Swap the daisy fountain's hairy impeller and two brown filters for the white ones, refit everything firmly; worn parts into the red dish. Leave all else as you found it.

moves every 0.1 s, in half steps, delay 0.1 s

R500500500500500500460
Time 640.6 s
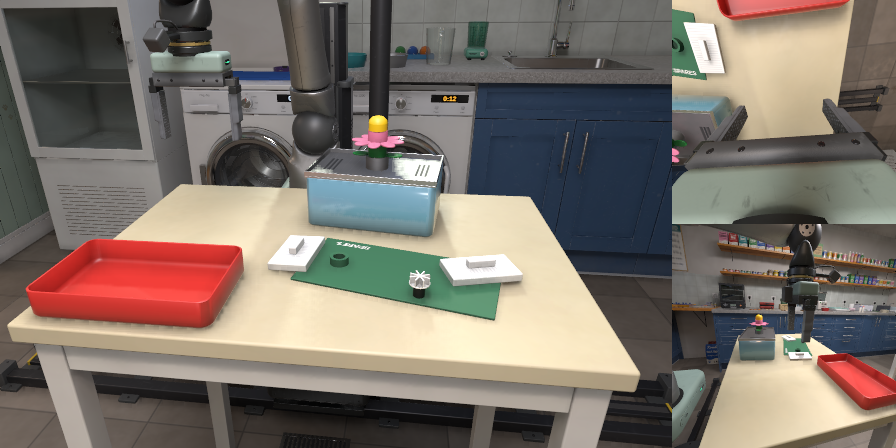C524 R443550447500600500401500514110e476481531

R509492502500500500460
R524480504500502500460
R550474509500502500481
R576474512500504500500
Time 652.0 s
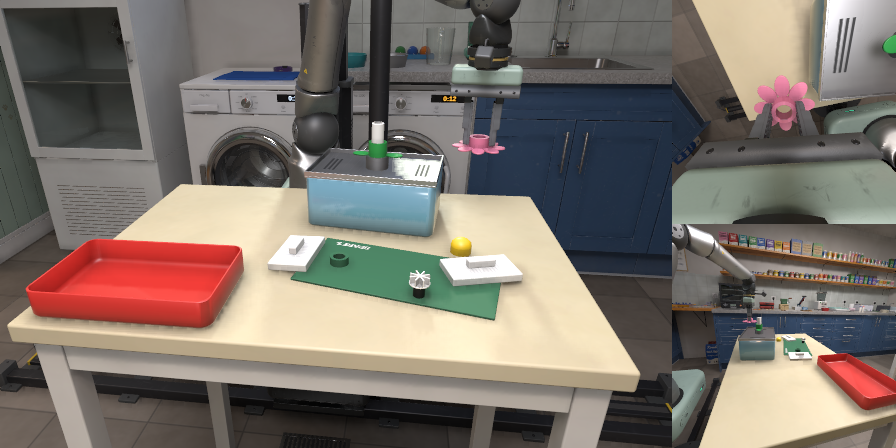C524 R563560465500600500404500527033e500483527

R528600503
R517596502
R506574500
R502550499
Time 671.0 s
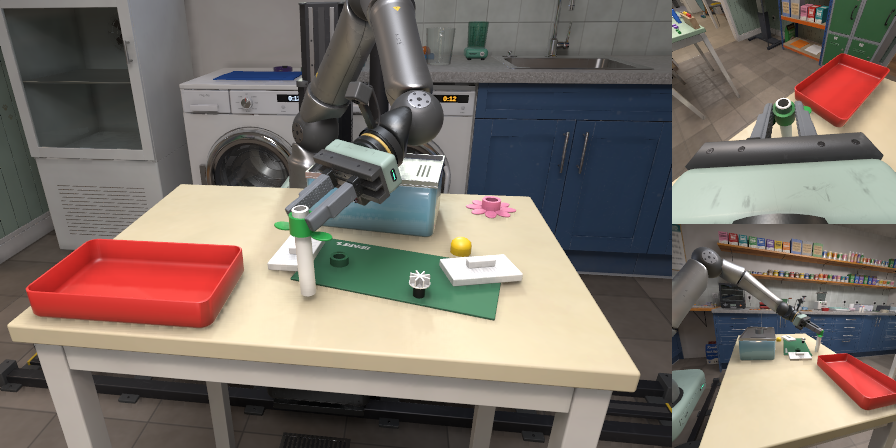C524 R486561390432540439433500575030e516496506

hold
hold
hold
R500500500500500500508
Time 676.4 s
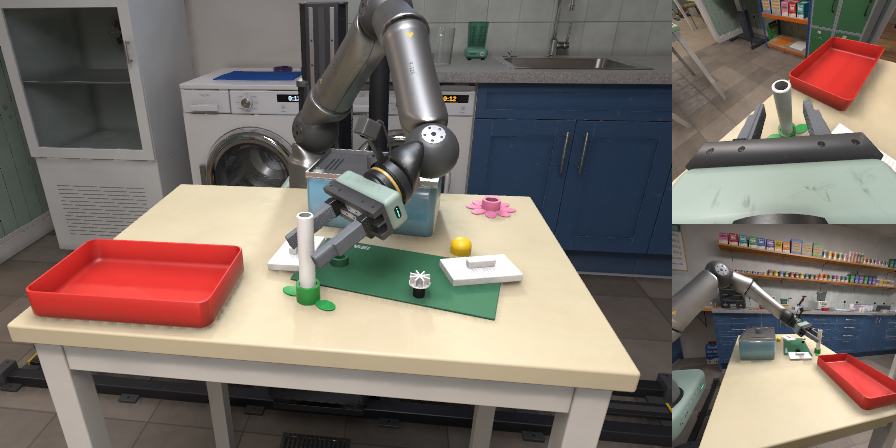C524 R487571390425541449444500583054e521504498

R540442526517488487505
R532432533522486483500
R521436538526484481500
R520444549526484481500
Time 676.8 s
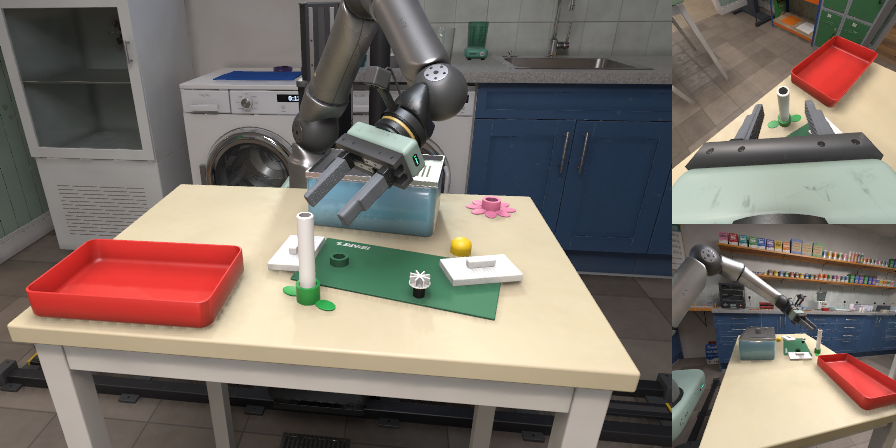C524 R494558396434555449436494577059e514495507

R523450560526484481500
R526460572526482481500
R527468582526482482500
R533476589528484482500
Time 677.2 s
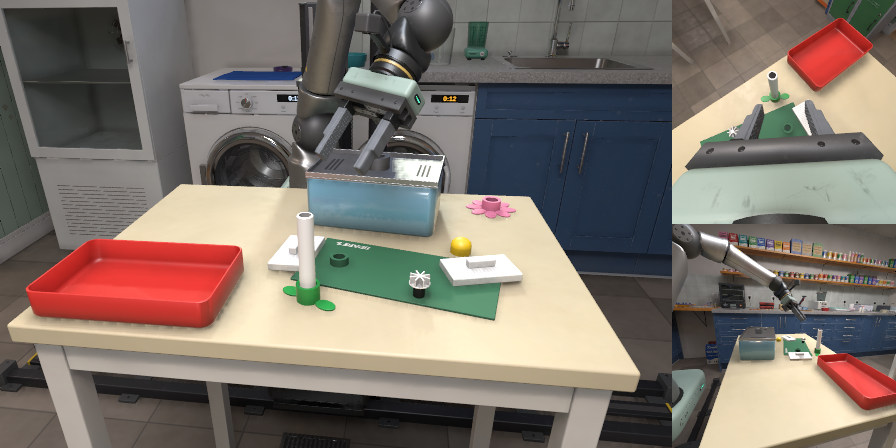C524 R499548410450573454425491566059e503485520

R532482595528484480500
R533486599528484480500
R533492599528484482500
R532498593528484482500
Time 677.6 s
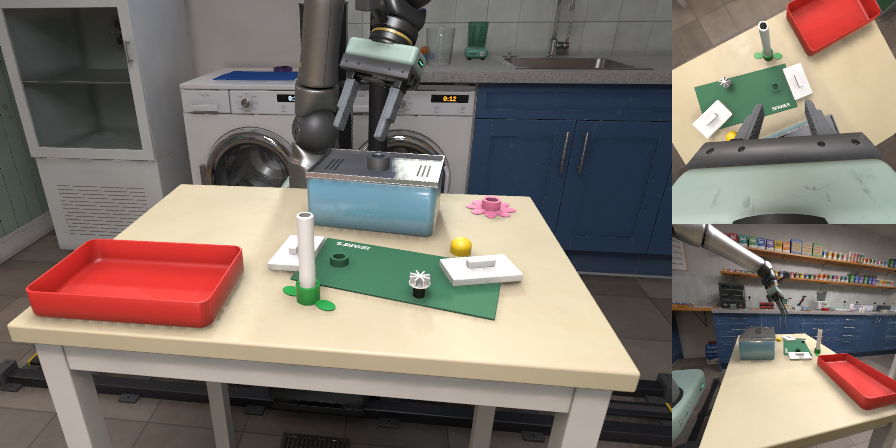C524 R507544431467588465416490553059e495479534

R528500588526484481500
R527502578528484480500
R523504568528484482500
R519504553528484482500
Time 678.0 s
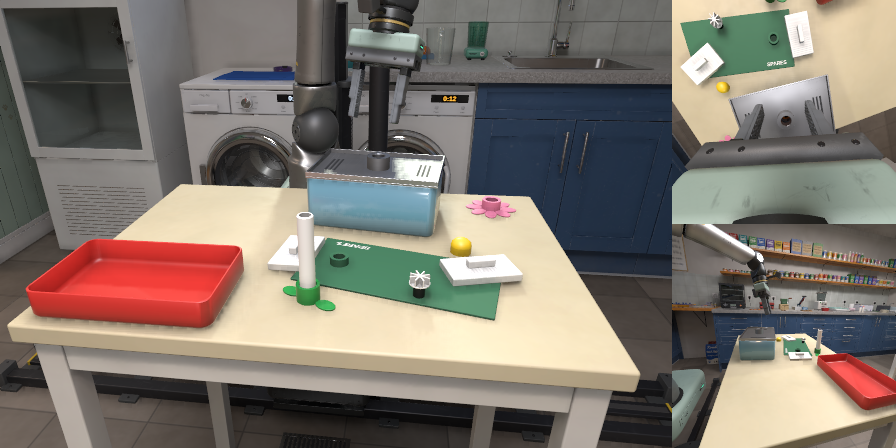C524 R513543450484597480408493540059e489477545

R515502541526484482500
R509502526522488483500
R506502515517490487500
R502502506511494493500
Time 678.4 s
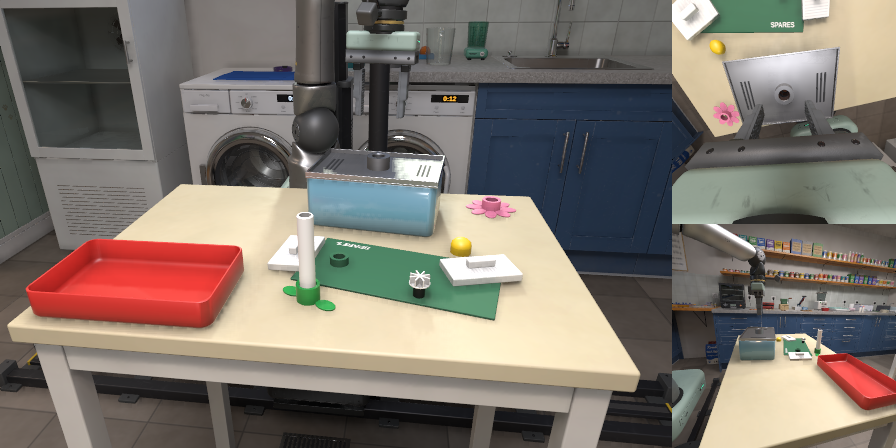C524 R516544458498600497404499528059e488477546

hold
R500500500
hold
R500504500
R500524500
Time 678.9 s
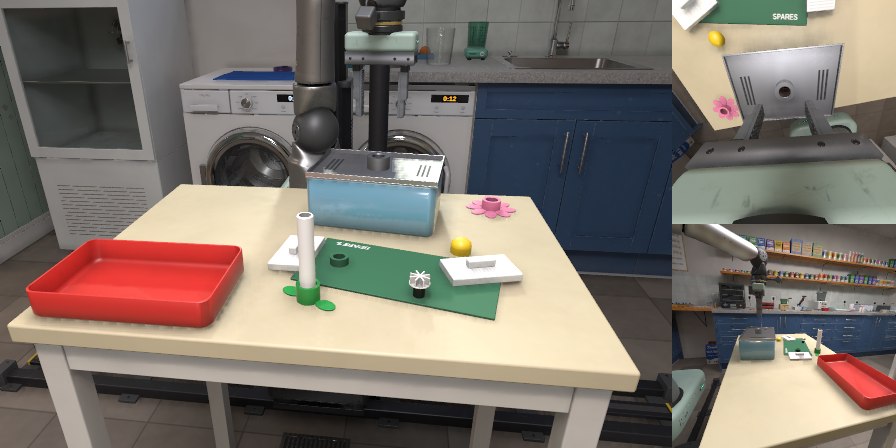C524 R516544458500600500404500527059e488477544

R498548501
R498568501500502500500
R500578500
R500570500
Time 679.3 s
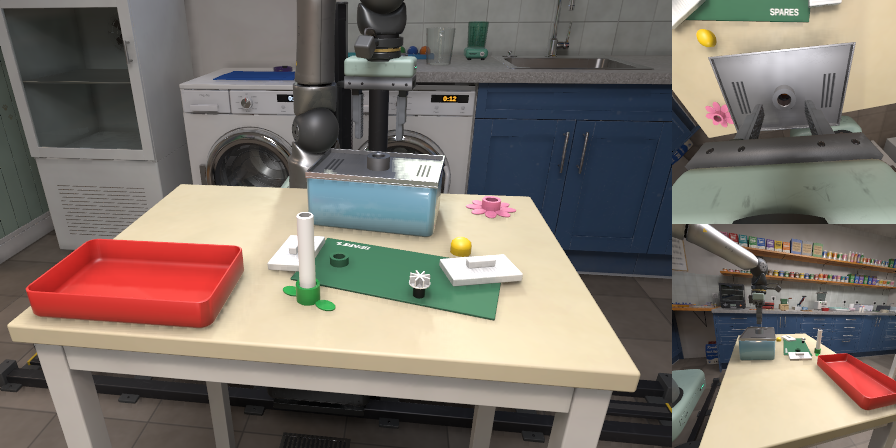C524 R516556459500600500404500527059e489477543

R498552501
R498528501
R500508500
hold
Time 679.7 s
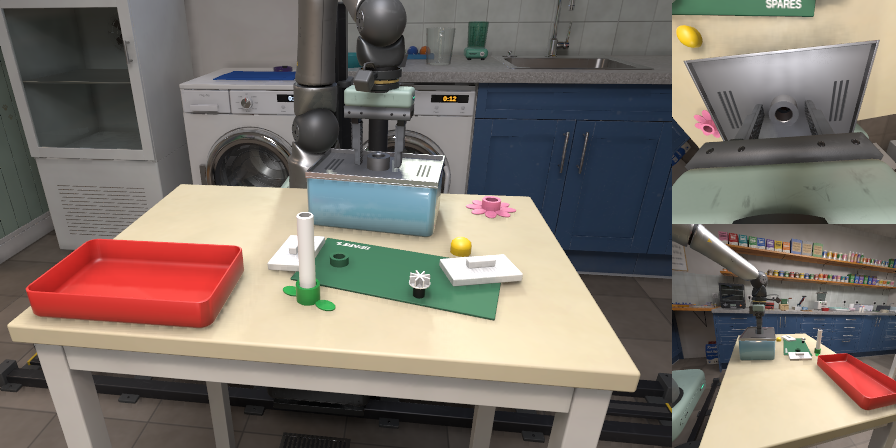C524 R516565459500600500404500528059e490478541

R500498500500500500460
R500498500500500500460
R500500500500500500461
hold
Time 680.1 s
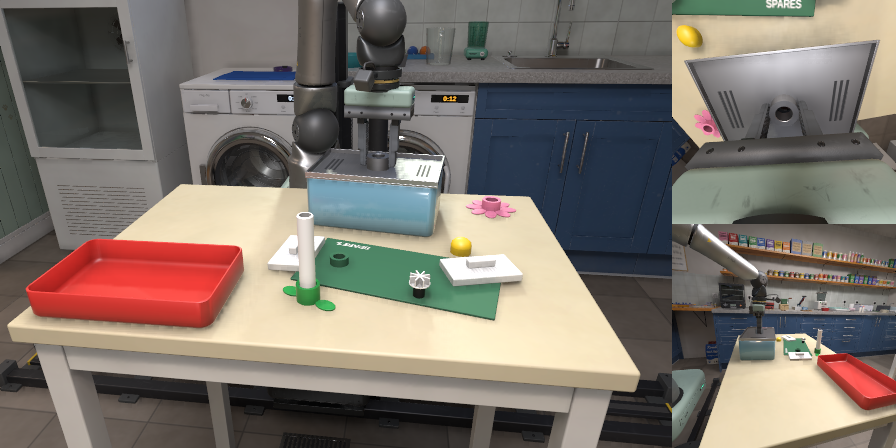C524 R516565459500600500404500528039e490478541

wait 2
R500482500
R496464501
R475460507
R448468514
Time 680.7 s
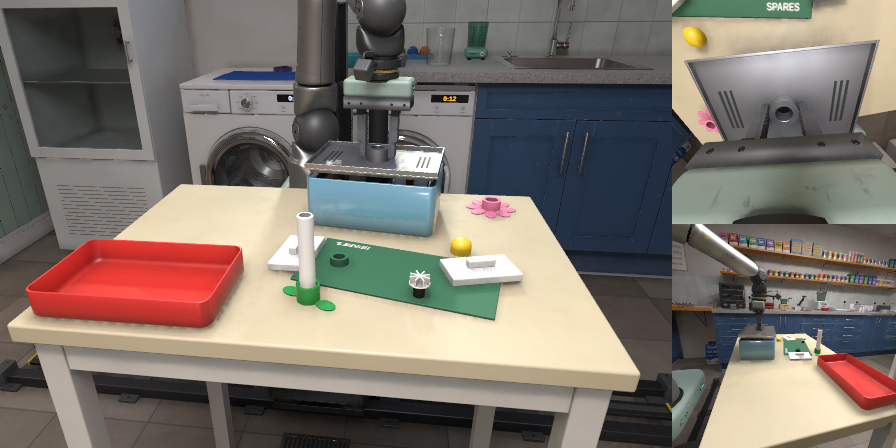C524 R515560459500600500404500527039e490478542

R425478521
R409488525
R404492526
R404494526
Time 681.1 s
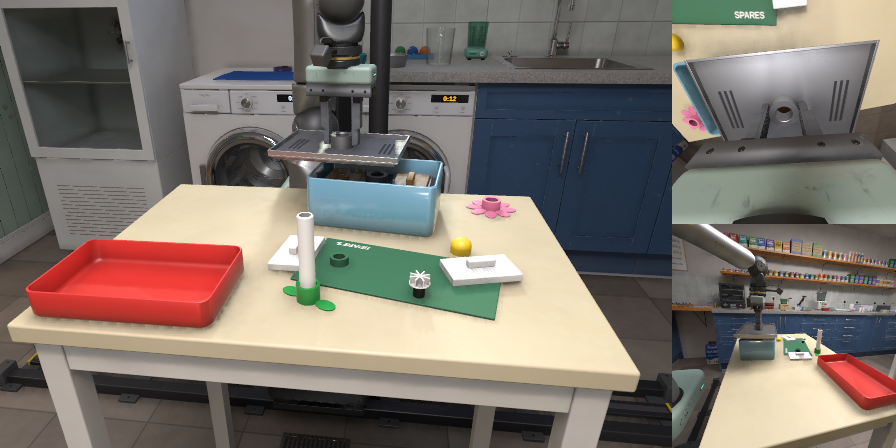C524 R497557464500600500404500527039e485477550

R402496527
R402496527
R404498526
R407504525
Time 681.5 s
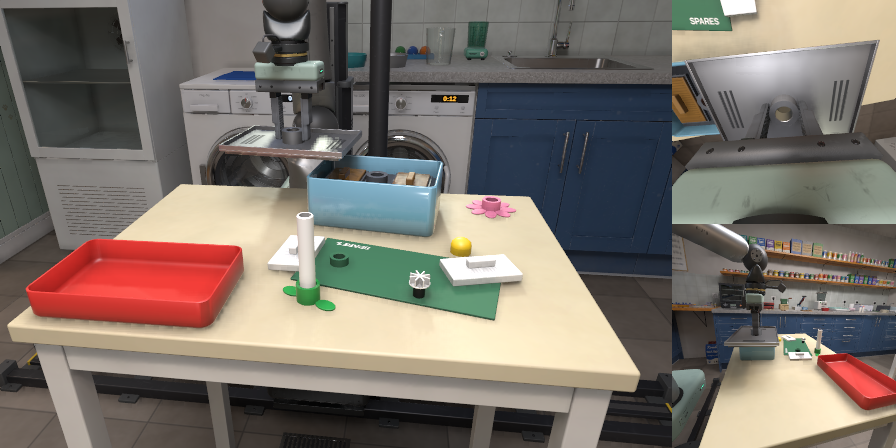C524 R476556470501600500404500527039e481477557

R417520523
R432538517
R459562509
R486580504
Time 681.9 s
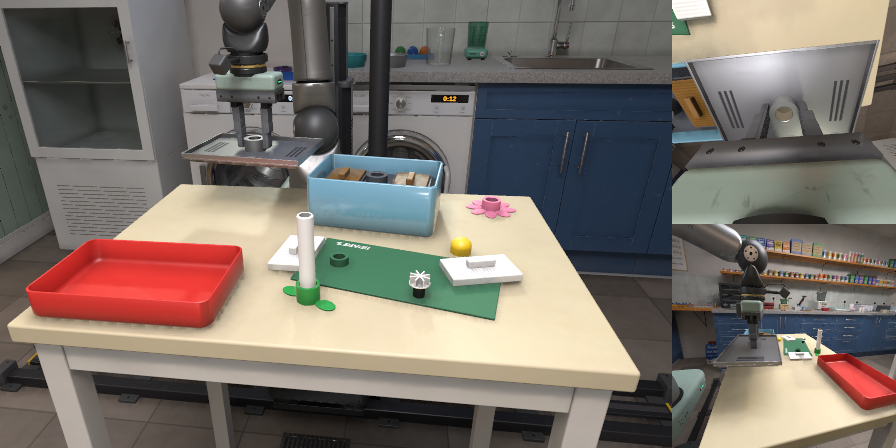C524 R459562474500600500404500527039e480477558

R500590500
R500590500
R500570500
R500544500
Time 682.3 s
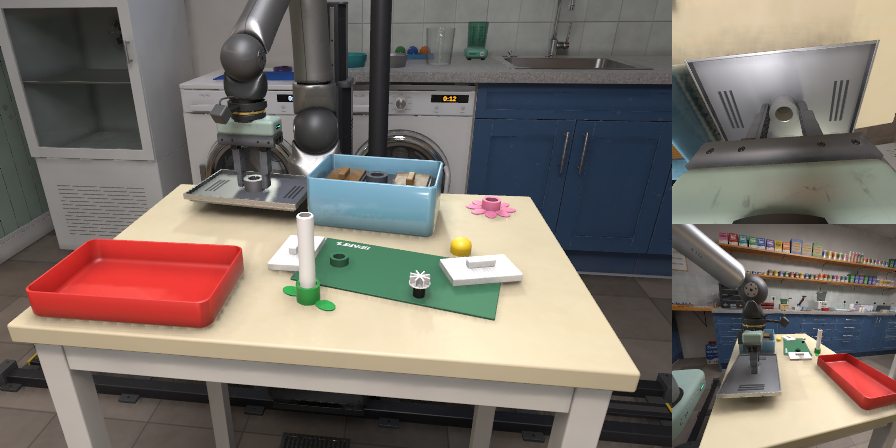C524 R458582474500600500404500528039e482477549

R500520500
hold
hold
R500500500500500500517
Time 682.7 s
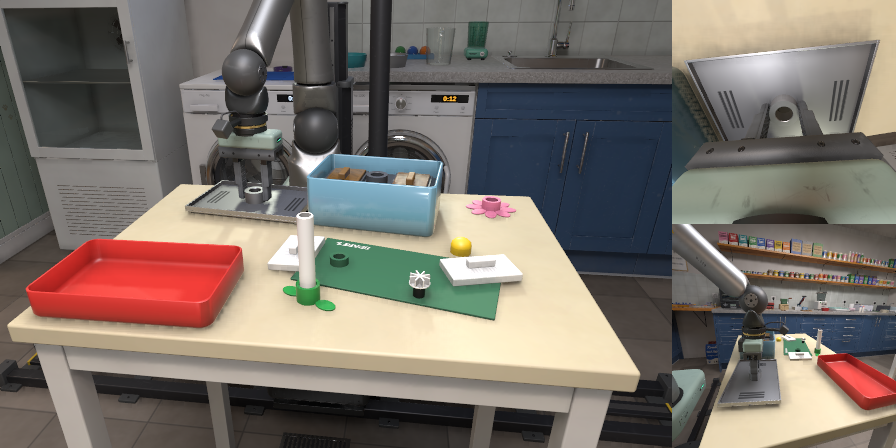C524 R458586474500600500404500528039e482477545

hold
hold
hold
R501488502
R502466501
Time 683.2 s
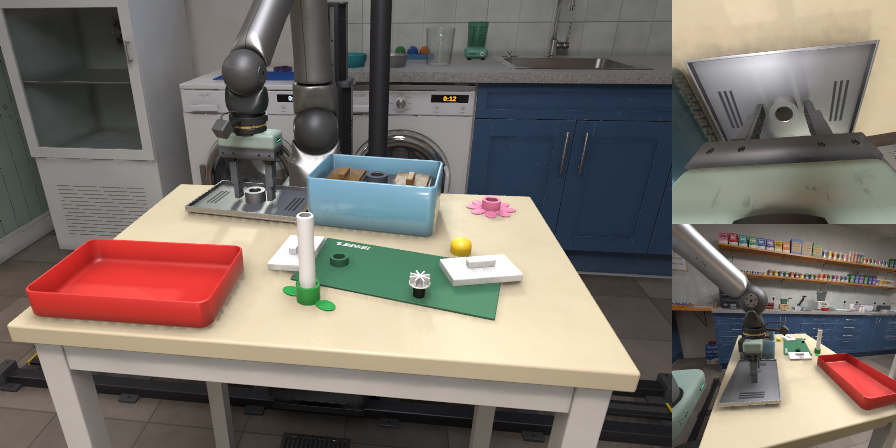C524 R458586474500600500404500527057e482477545

R506440498
R513416494
R533412491500500500475
R558426484
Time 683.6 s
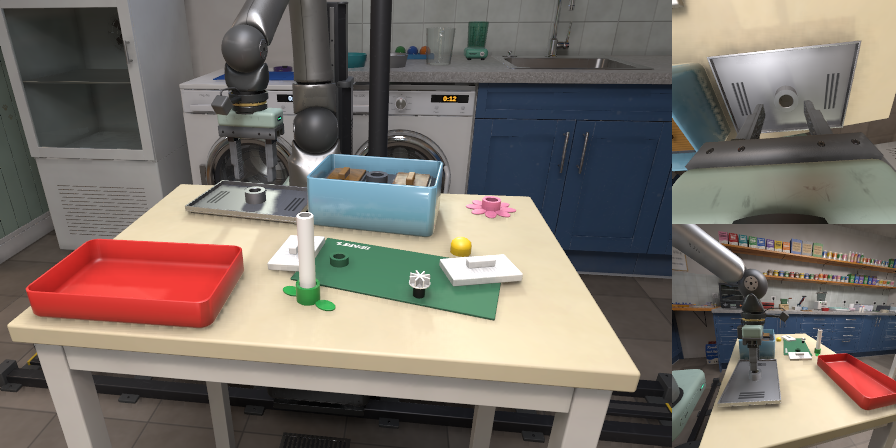C524 R459574474500600500404500528057e481477553

R577450479
R591474475
R598492473500500500500
R600502473
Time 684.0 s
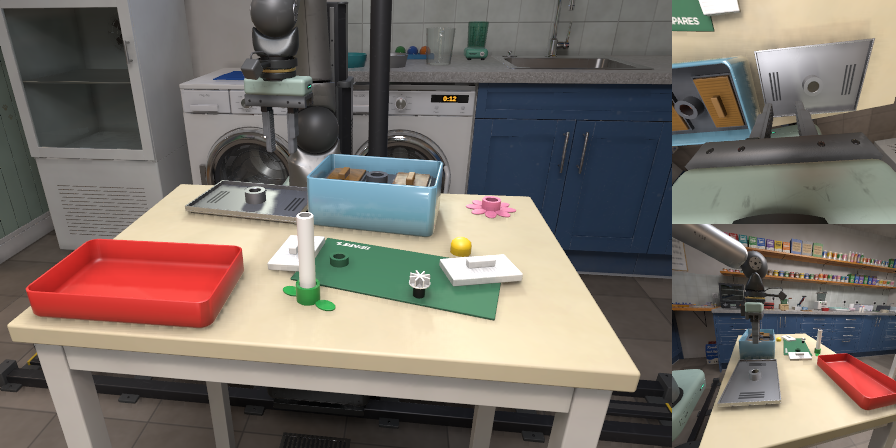C524 R475562470500600500404500528032e482477556

R600504473
R600502471
R600502471
R598504473
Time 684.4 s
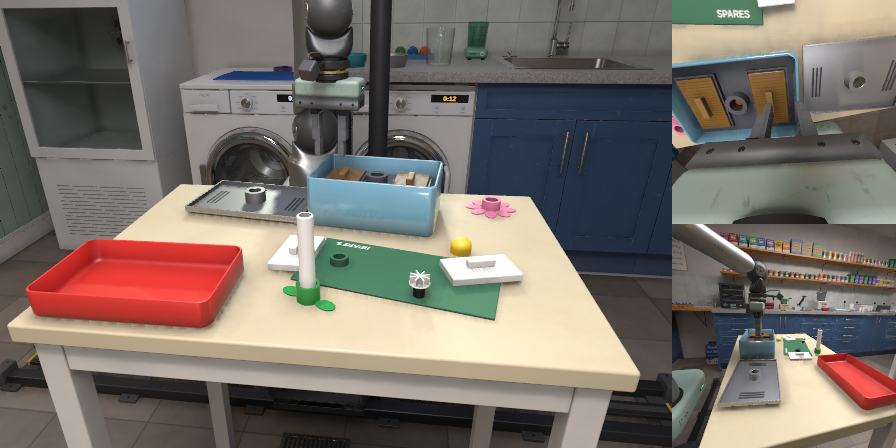C524 R498562463499600500404499528032e485477549

R598504473
R598502473
R589502476
R571502480e531510469
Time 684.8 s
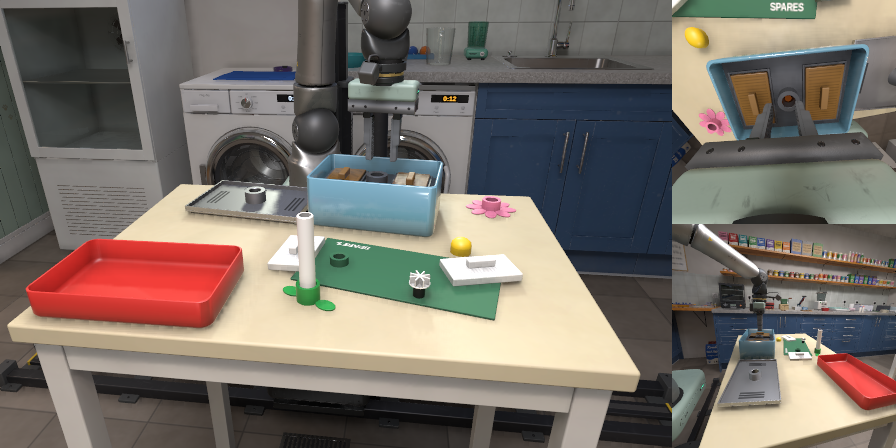C524 R520563457499600500404499528032e491478539

R544502488
R519500495
hold
R498500501
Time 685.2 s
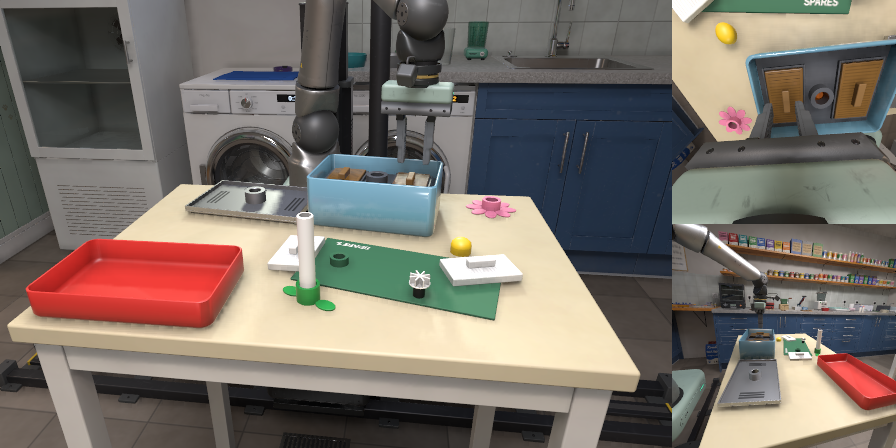C524 R531563454500600500404500528032e496480534

hold
R499510502
R495528505500498500500
R495538505
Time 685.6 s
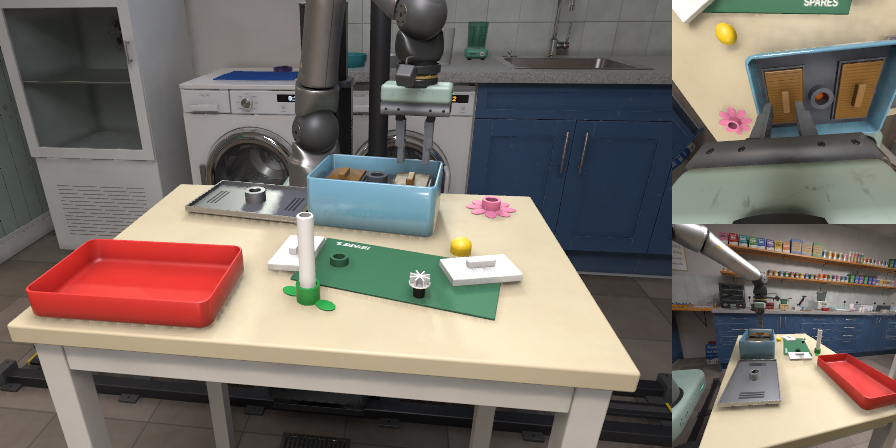C524 R531563454500600500404500528032e496480534

R497538503
R500528500
R500512500
R500502500
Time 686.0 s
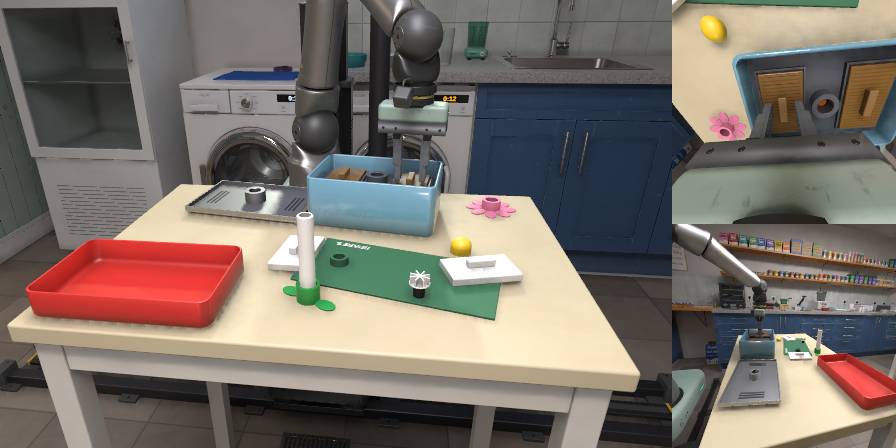C524 R530571455500600500404500527032e496480533

R500500500
R500500500500500500469
hold
hold
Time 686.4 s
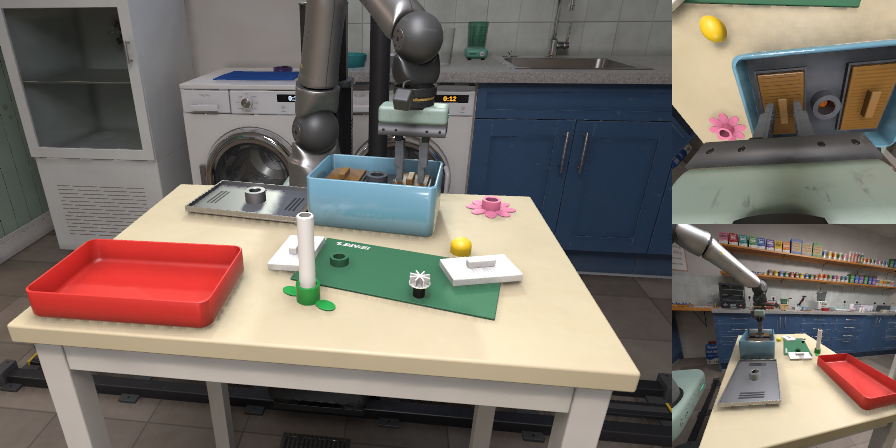C524 R530572455500600500404500527012e496480533

hold
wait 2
R500478500
R498454499
R481444491
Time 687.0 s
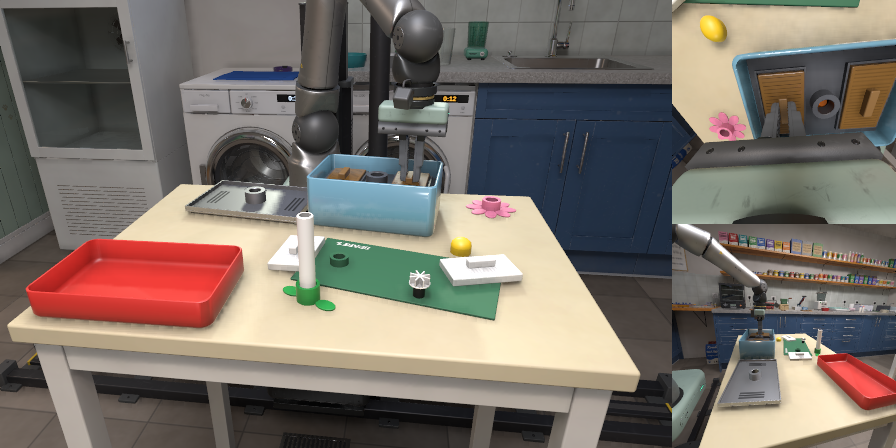C524 R530570455500600500404500527011e496480533

R461448480500498500500
R435462466
R418478458500496500500
R411486454
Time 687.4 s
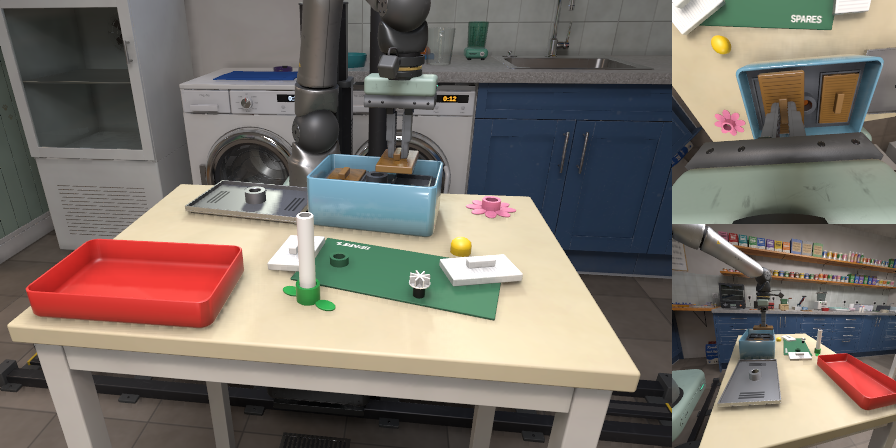C524 R521559451500600500403500526011e493479535

R408488453500498500500
R406488453500496500500
R409490454
R409492454501496502500
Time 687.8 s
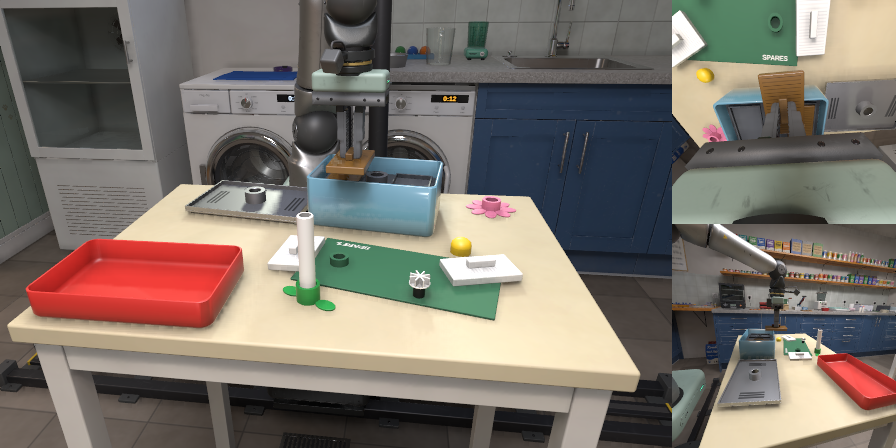C524 R501556441501600500403500523011e491481529

R408496453
R408500453498498501500
R408506453498496501500
R409514454
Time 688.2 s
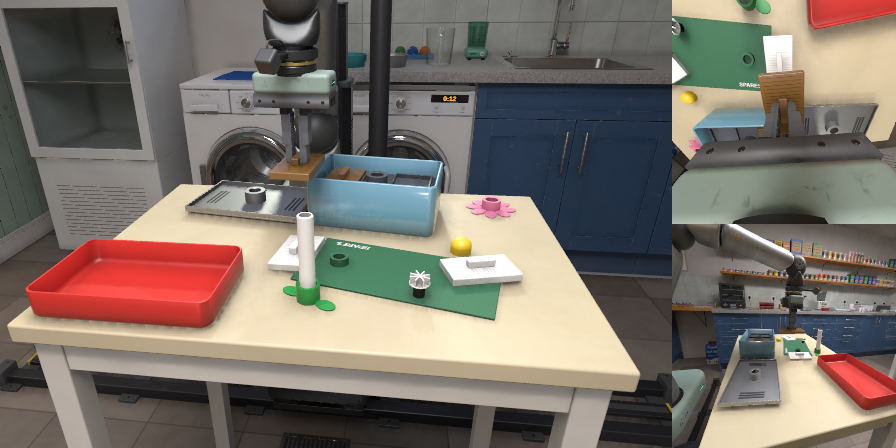C524 R481555430500600500402500521011e488484519

R411522454500498500500
R411526456500496500500
R413530455
R413532455498498501500
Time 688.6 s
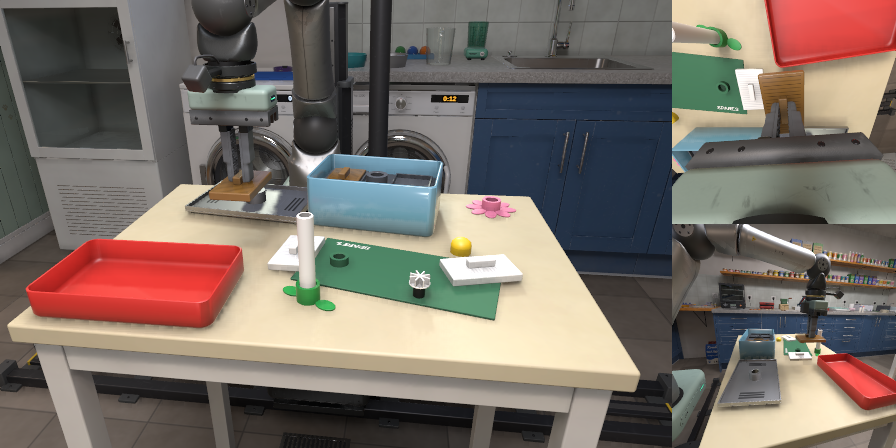C524 R460559420500600501402500518011e483490507

R413534455498496501500
R413534455
R413534455500498500500
R413532455500496500500
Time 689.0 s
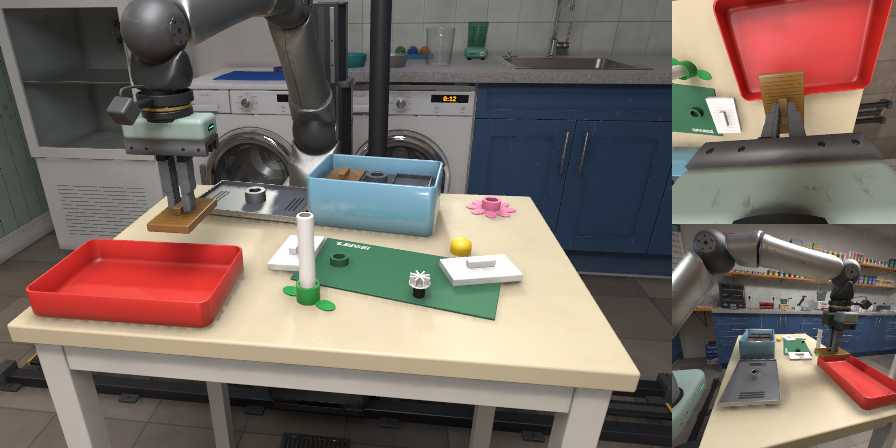C524 R441567410500600500401500516011e474500494

R414526457498496501500
R428518464
R447512473
R472506487500498500500
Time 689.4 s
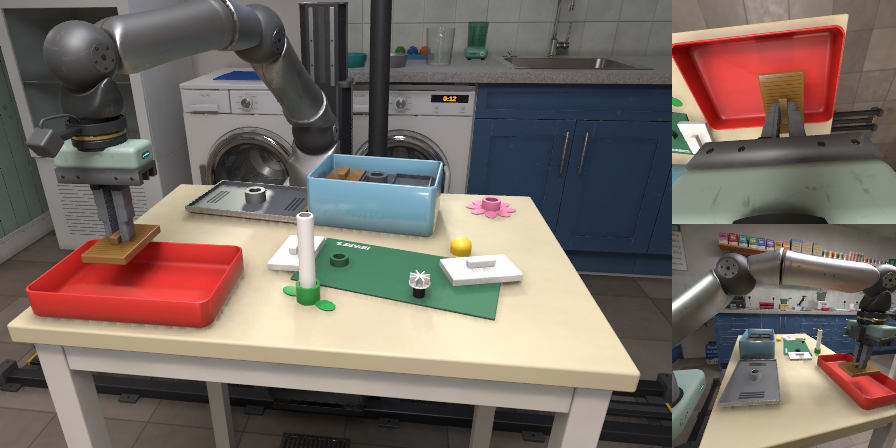C524 R423573401500600500401500514011e462514483

R491500496
hold
R502500499
R500504500
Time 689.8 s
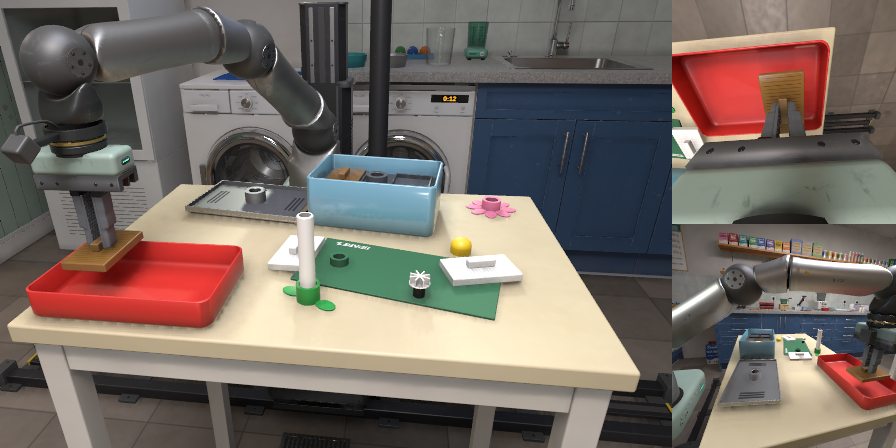C524 R419573399500600500401500513011e459519480

R502528499
R504552499
R504556501
R502544501e513502494
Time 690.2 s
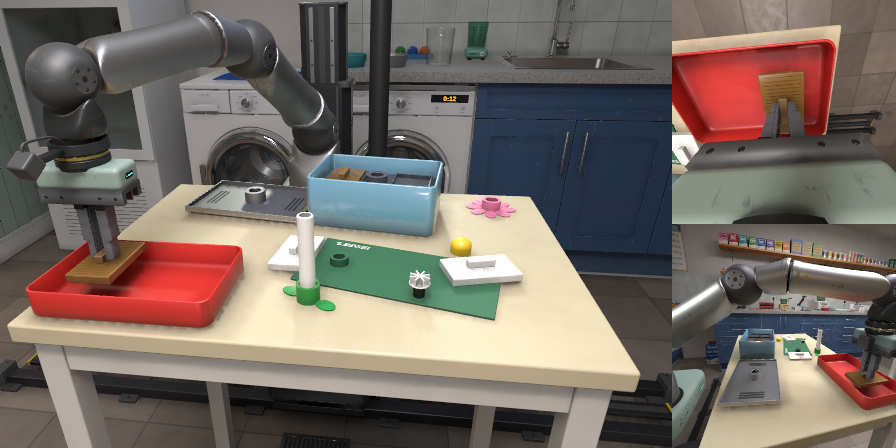C524 R419579399500600500401500513011e459519480

R500522500e511502495
R500508500501502502500e504500499
hold
R500498500500500500500
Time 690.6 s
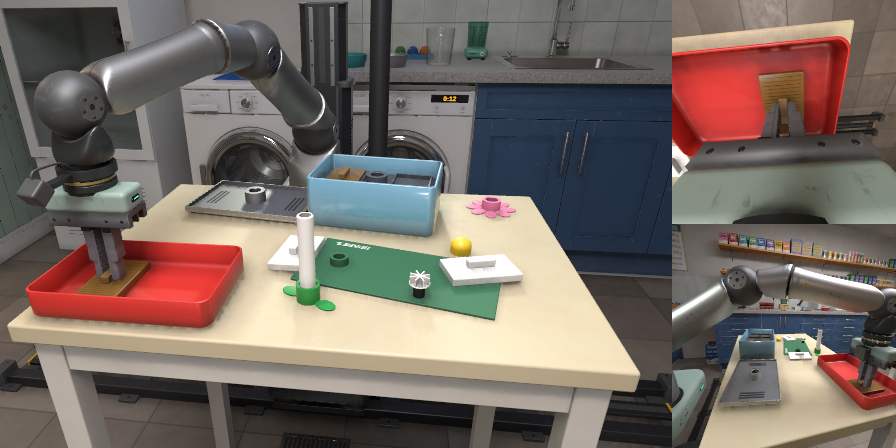C524 R420586399500600500401500513011e461519479

R500500500500500500517
R500500500
hold
hold
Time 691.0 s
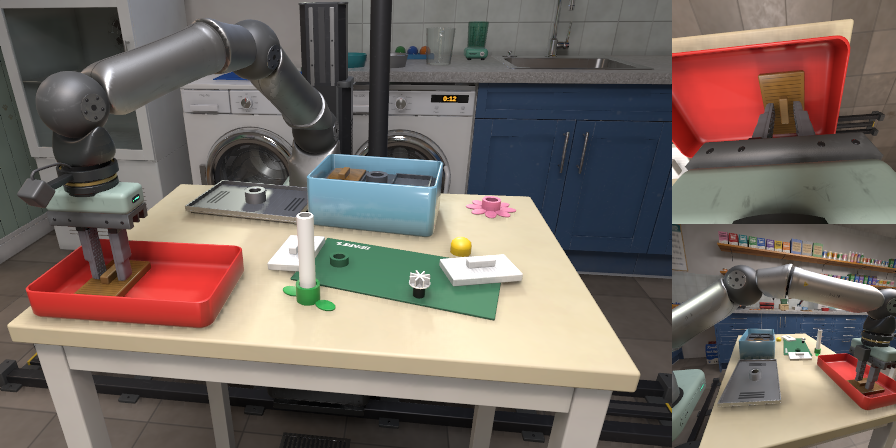C524 R420586399499600500401499513028e461519479

R500496500
R500480500
R504460501
R522444506500502500500
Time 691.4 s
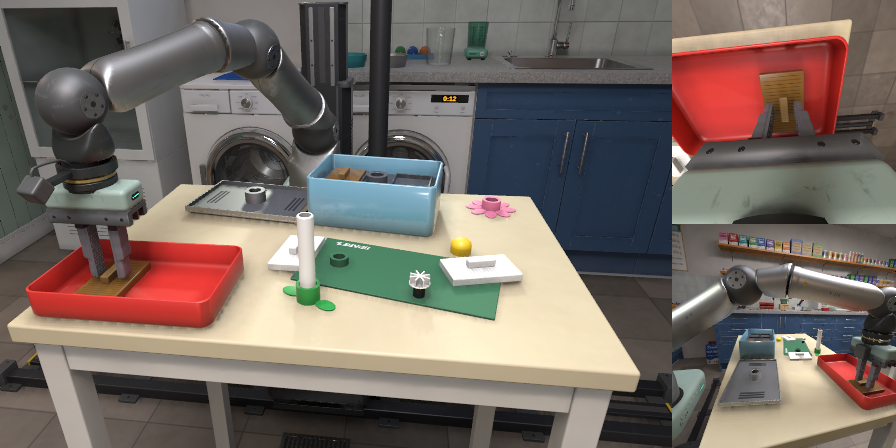C524 R420584399499600500401499513028e461518480

R545442515500504500503
R568458523500504500500
R584480527500504500500
R593496529500506500500
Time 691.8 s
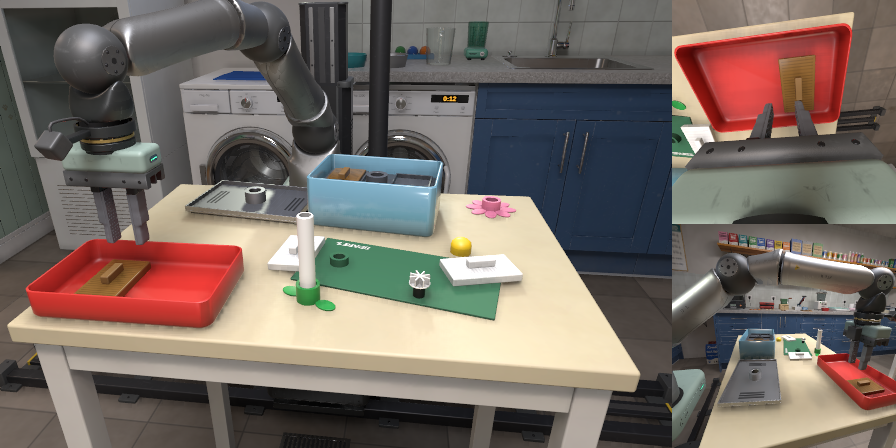C524 R429573402499600500401500516031e467510485

R595504530
R593506530502504499500
R593506530502506499500
R593506530500506500500
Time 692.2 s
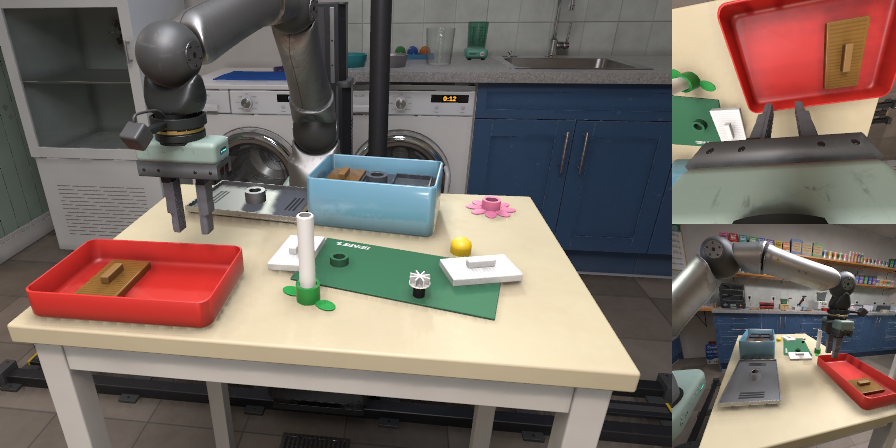C524 R450573409499600500402499519031e479499493

R593506530500504500500
R593510529499504498500
R588514528499504498500
R568520523502504499500
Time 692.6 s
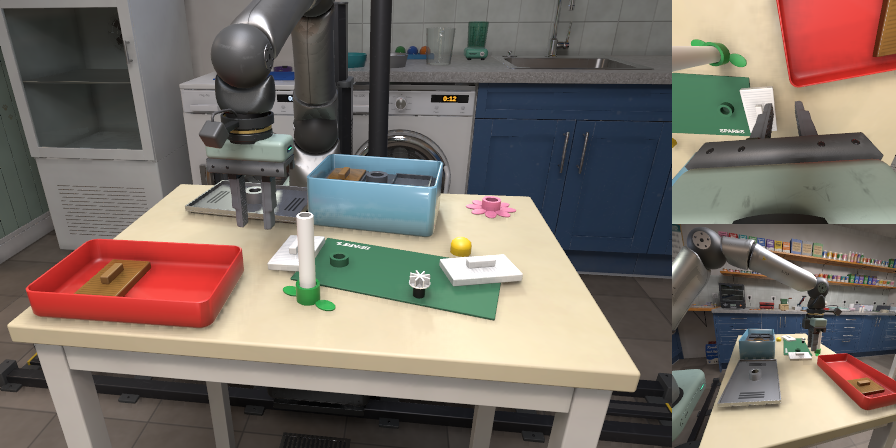C524 R471574415500600499403500523031e487493502

R545522515502504499500
R522516506
R507504502500500500500
hold
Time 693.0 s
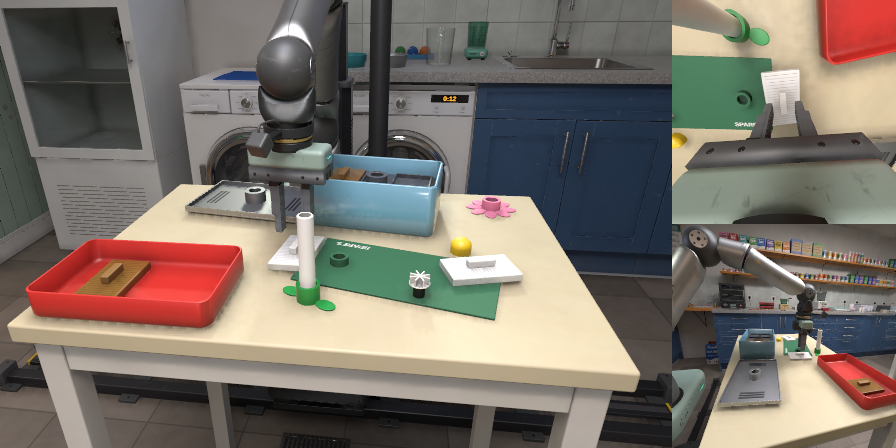C524 R482578419500600500403500526031e491491504

hold
R501514502499500496500
R501530504498502492500
R501534504495502491500
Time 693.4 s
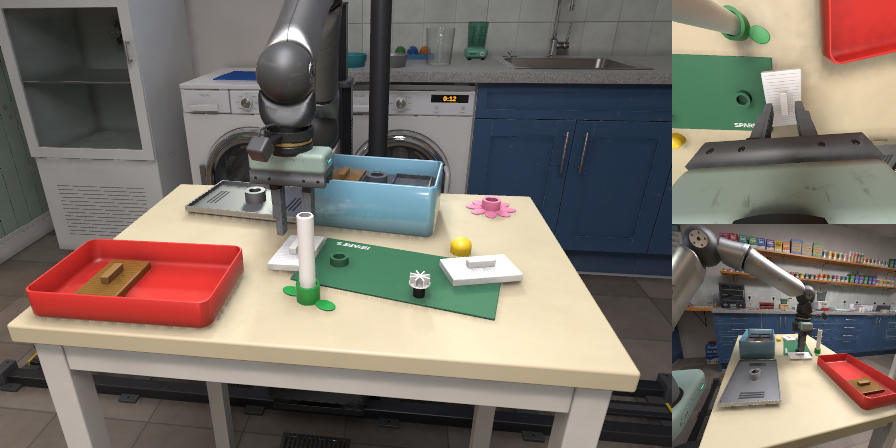C524 R482581419502600499403502526031e491491504

R502530501495500491500
R500518500
R500506500499500498500
hold
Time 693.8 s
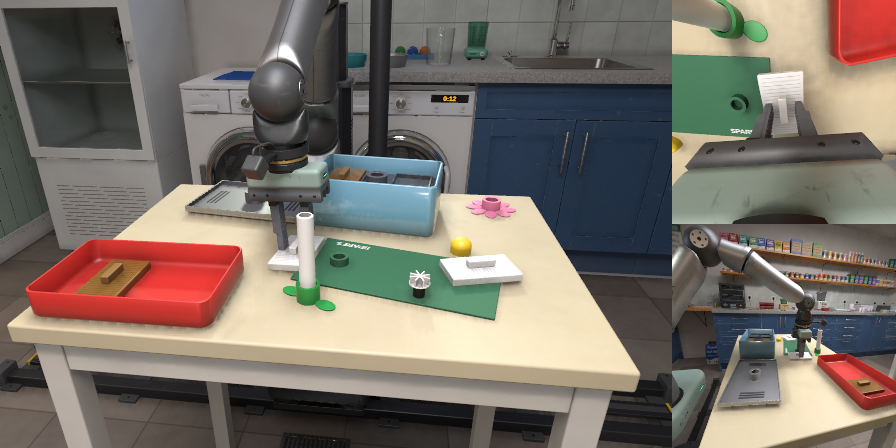C524 R482586420507600497404507526031e489492504

R499500498500500500469
hold
R500500500
hold
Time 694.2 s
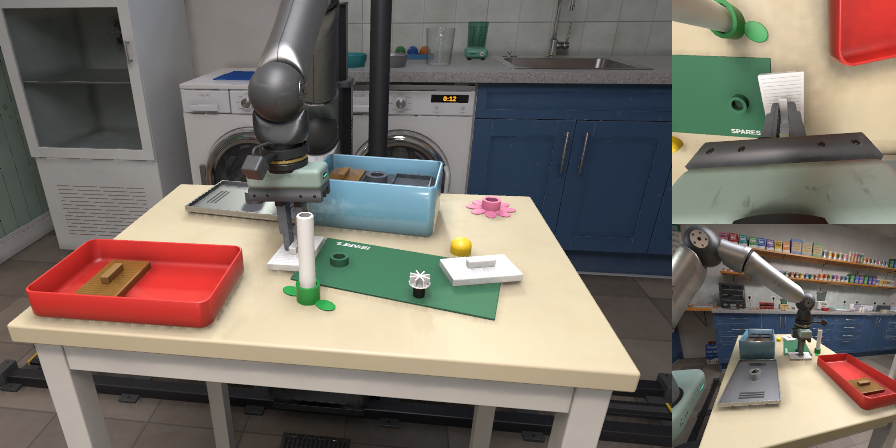C524 R482586420507600497404507526011e489492504

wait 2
R498474501502500508500
R499444502506500513500
R506418509505500511500
R516406514
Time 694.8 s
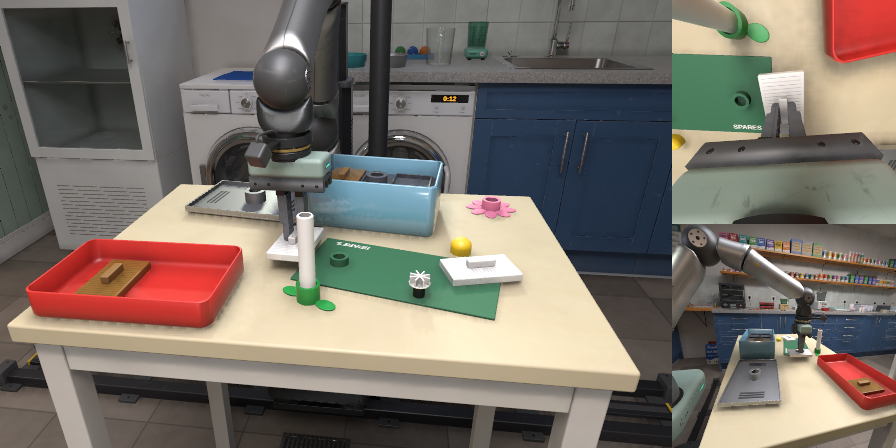C524 R482580420502600499403502526011e491491505

R537408529
R557426540
R574454552
R583480560
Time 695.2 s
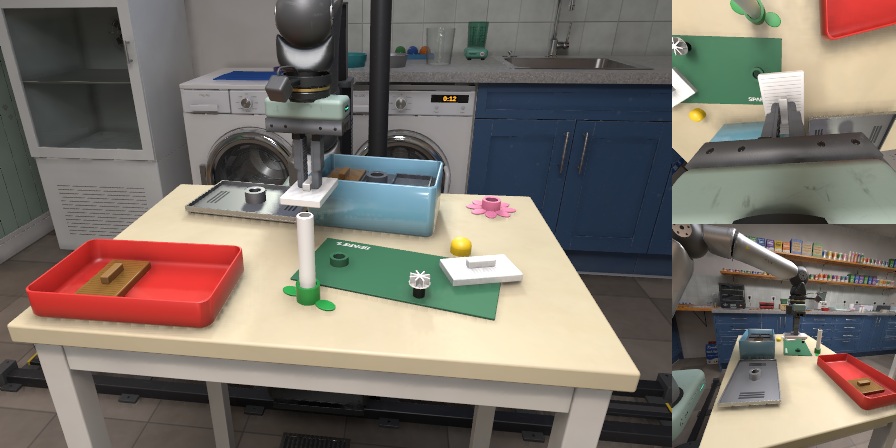C524 R490561426499600500403500526011e492486515

R586496564500502500500
R588502565
R590504564
R588506563
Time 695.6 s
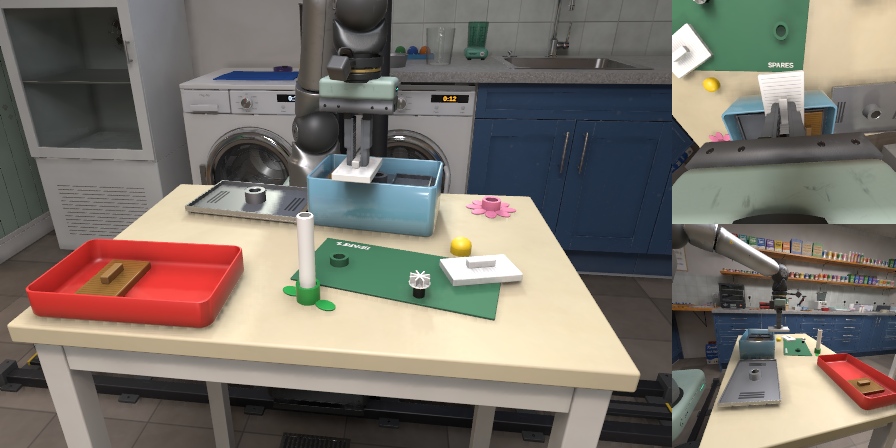C524 R509559440499600499404500527011e494481527

R583518560
R575530554
R549542536
R523544516
